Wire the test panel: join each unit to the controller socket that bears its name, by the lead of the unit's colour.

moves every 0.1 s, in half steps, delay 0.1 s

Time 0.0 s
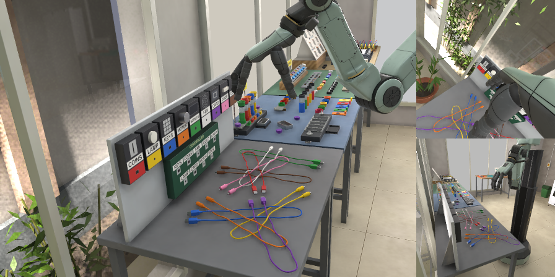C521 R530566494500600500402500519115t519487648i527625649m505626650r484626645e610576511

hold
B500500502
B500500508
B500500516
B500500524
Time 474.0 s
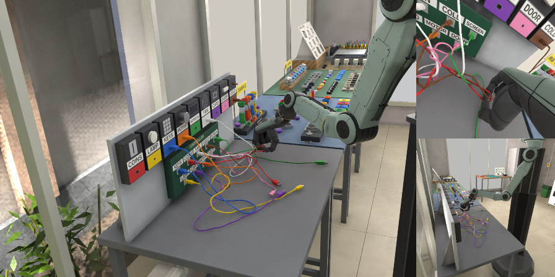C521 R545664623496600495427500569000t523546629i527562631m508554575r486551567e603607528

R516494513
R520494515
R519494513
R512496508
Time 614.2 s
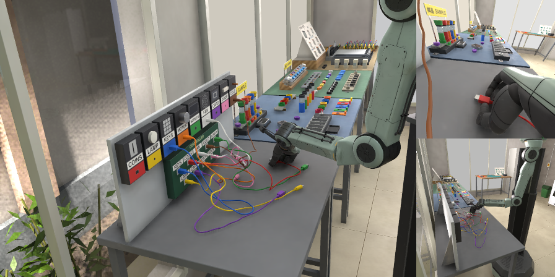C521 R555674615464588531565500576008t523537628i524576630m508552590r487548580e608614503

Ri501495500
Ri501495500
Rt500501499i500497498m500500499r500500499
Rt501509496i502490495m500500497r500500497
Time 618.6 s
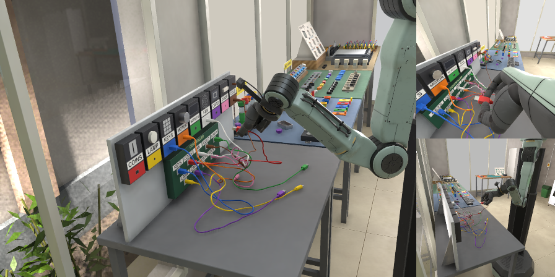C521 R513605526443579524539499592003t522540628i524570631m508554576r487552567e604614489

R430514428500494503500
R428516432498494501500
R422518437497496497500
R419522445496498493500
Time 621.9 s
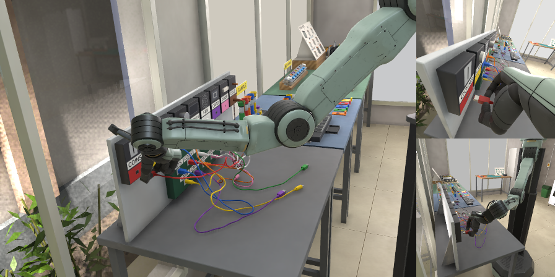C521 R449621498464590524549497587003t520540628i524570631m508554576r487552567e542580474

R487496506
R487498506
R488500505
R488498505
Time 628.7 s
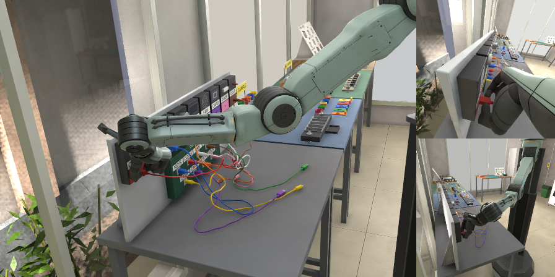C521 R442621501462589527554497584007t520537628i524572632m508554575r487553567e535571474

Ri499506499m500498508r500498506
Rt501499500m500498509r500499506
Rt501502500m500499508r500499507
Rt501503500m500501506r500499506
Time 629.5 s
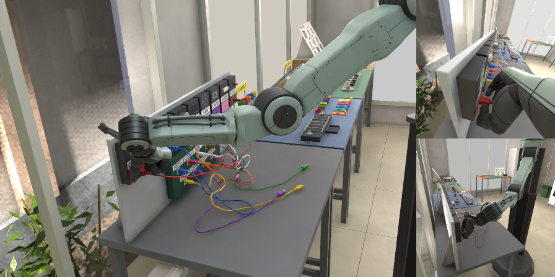C521 R442620501462589525552498585011t522535628i523578631m508552589r487549579e536573474

R525480490496490498500m500500501
R533476486498490501500
R535476486500490503500
R528482490500492500500
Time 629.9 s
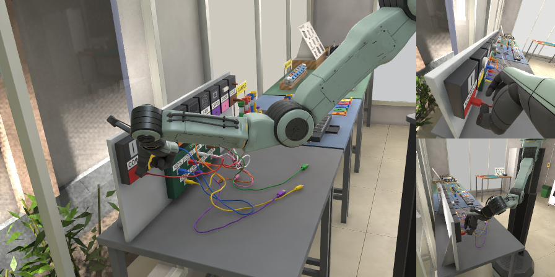C521 R449615498459589521545500589011t522535628i523578631m508552590r487548580e544583475

R518490493500494500500
R507496496
R502500499
hold
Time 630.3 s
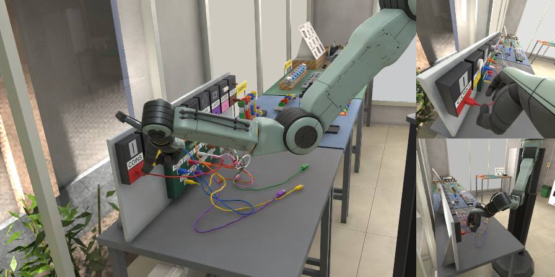C521 R451614497459589519543500590011t522535628i523578631m508552590r487548580e547585475

hold
R514500499501494502500
R529500497501486502500
R543500496501478502500
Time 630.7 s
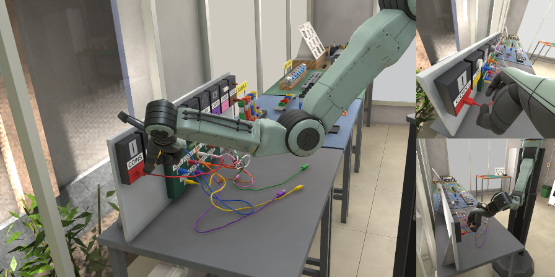C521 R454614496457589518538500593011t522535628i523578631m508552590r487548580e551589475

R553500495501472504500
R560504497501468504500
R568508501498468501500
R576510505494468499500
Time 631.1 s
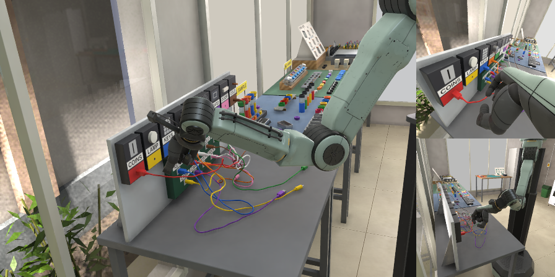C521 R465614495453588509518500598011t522535628i523578631m508552590r487548580e564599477

R584514514492468496500
R592520523490470490500
R594526529489472486500
R592528530487472485500
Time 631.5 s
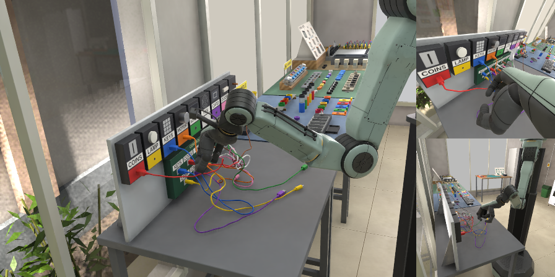C521 R487619499458590489492508599011t522535628i523578631m508552590r487548580e590611486

R590526534490472485500
R586526541493472485500
R580528550496470483500
R572528562500470484500
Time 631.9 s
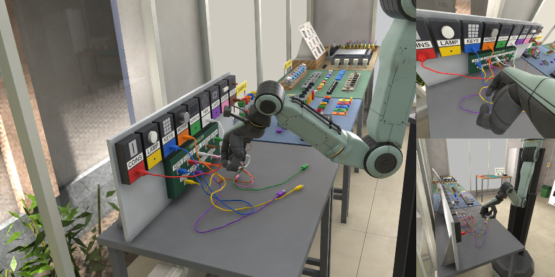C521 R507625507474593476471516594011t522535628i523578631m508552590r487548580e608614491

R566528570504470486500
R564530574506470485500
R559530575507468486500
R556530578510468490500
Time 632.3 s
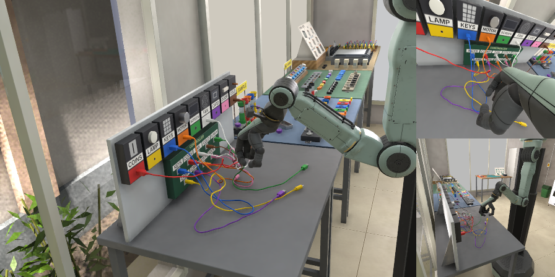C521 R521631522488596474453518587011t522535628i523578631m508552590r487548580e616615491

R550532580512468493500
R545534582515470496500
R540536586514470499500
R536536584513470500500
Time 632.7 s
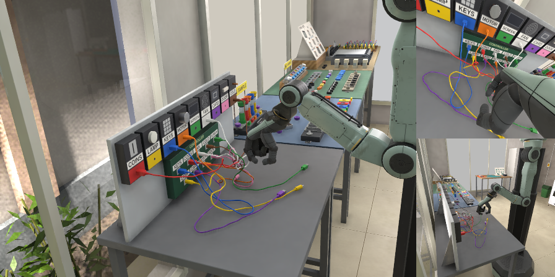C521 R532638540498598480434514574011t522535628i523578631m508552590r487548580e621615488

R532536583514472501500
R528534581515474503500
R523530572514476504500
R518526563514480504500
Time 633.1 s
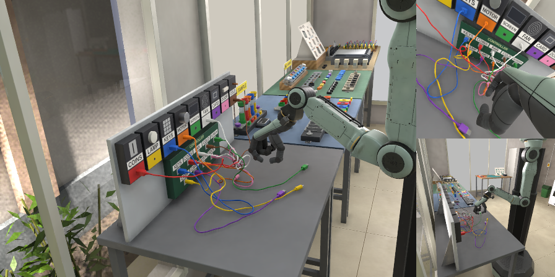C521 R539646559499599489420506559011t522535628i523578631m508552590r487549580e619615488

R513520547511486504500
R509512529507492502500
R504506515504496502500
hold
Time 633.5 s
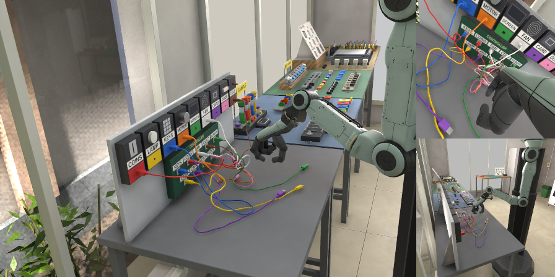C521 R541650568498600495414500551011t522535628i523578631m508552590r487549580e617615490

hold
hold
hold
R502506509497502503500t500497500i500502499
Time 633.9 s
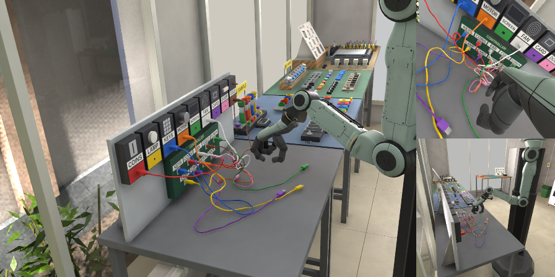C521 R541650568497600496414500551011t522535628i523578631m508552590r487549580e617615490

R503516523491506505500t500496500i500504499
R505528540482510510500
R506538555477514516500
R506546560476516518500
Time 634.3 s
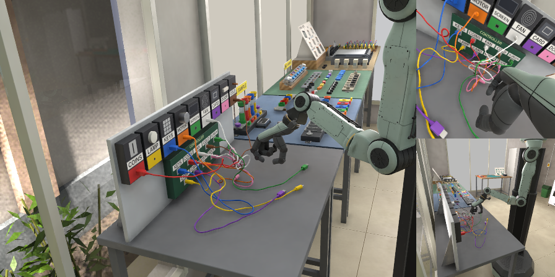C521 R542655574491599486417500556017t522531628i523582630m508552590r487549580e615615494

R501552558476518518500
R496554552478520518500
R493552545481520518500
R493540532486514514500
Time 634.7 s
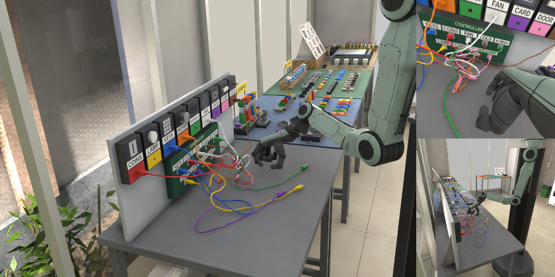C521 R541666586474592470425501566017t522531628i523582630m508552590r487549580e611614504

R495526519492510509500
R499514508
R500504500
hold
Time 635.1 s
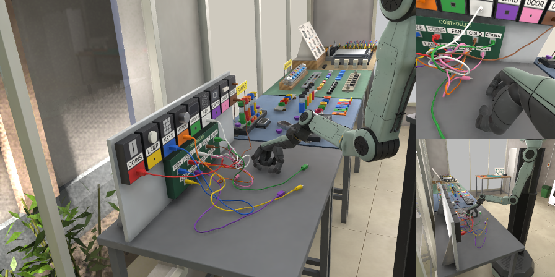C521 R540671590467588467429500571017t522531628i523582630m508552590r487549580e610613509

R500500500500500500500
hold
R500500500
R499500498
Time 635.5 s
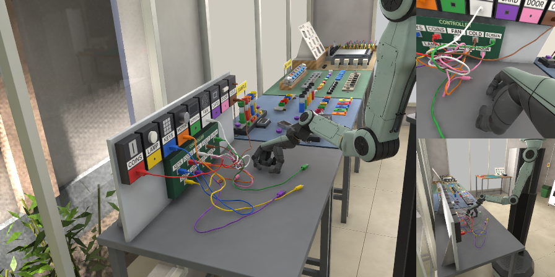C521 R540671590467588467429500571017t522531628i523582630m508552590r487549580e610613509

R491500502
R484502506
R470504511502500499500
R459506516
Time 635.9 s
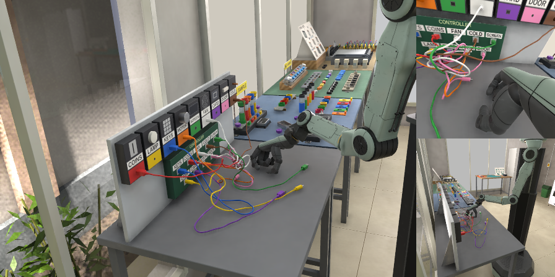C521 R537671591467588467429500571017t522531628i523582630m508552590r487549580e610613511

R451506517
R450506515503500500500
R452504508503498500500
R457502502502496499500
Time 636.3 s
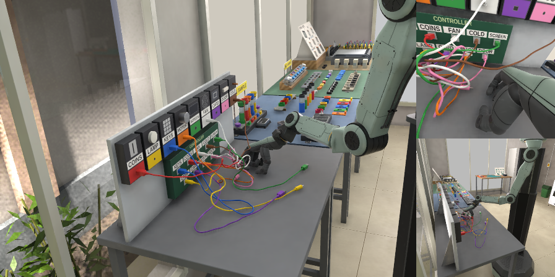C521 R525673594468589468429500570017t522531628i523582630m508552590r487549580e604610518

R462502495502496499500
R464502491500496500500
R471502487500494500500
R477502485501494502500
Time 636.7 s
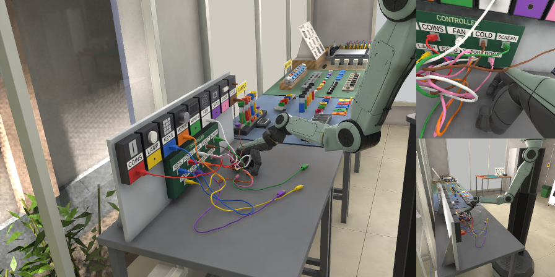C521 R518674592470589466426500567017t522531628i523582630m508552590r487549580e601609520

R483500483501496502500
R488500482500496500500
R489502483500496500500
R489502483500496500500
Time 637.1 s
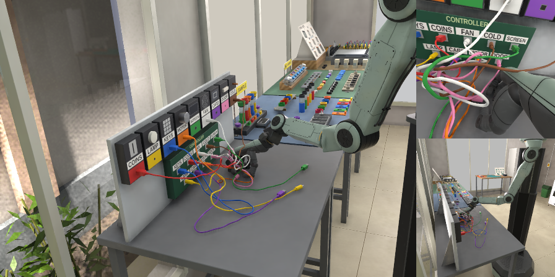C521 R514674589471589466424500565017t522531628i523582630m508552590r487549580e600609519

R490502482500496500500
R489502483500496500500t500499501
R491502486498496501500i499500501
R495502491
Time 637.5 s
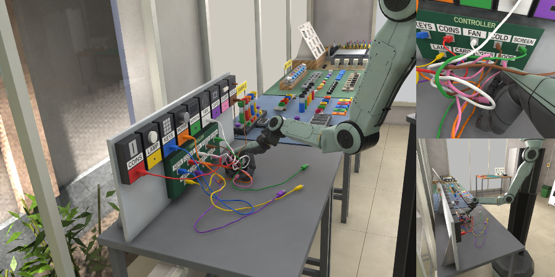C521 R512674585472589465422500562017t522531628i523582630m508552590r487549580e599609518

hold
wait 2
Rt500503500i500496500
Rt500505500i501495500
Ri501495500
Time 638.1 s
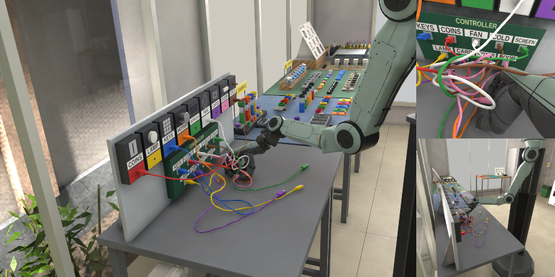C521 R512674585472589464422500562015t522532629i523580631m508552590r487549580e599610518

R499504498i501495500
Ri500495500
Rt499502500i500495500
Rt499503500i500495500
